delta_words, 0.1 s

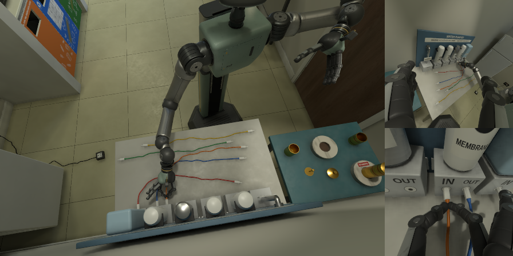R -198 1087 77, -10 62 -78, -97 -25 -8, 0, tips 0 -9 144, 23 96 135, 0 4 146, -23 97 134. L 433 604 492, -56 37 -74, -83 -30 47, 126, tips 0 76 145, 23 -74 147, 0 -74 147, -23 -74 147. Base. Camera 1138, -5 92 40, 100 5 0

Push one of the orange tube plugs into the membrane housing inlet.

R left 1 up 3 away 5 tipaway 0 open 24t500487501i500506495m500517501r500506495 L right 0
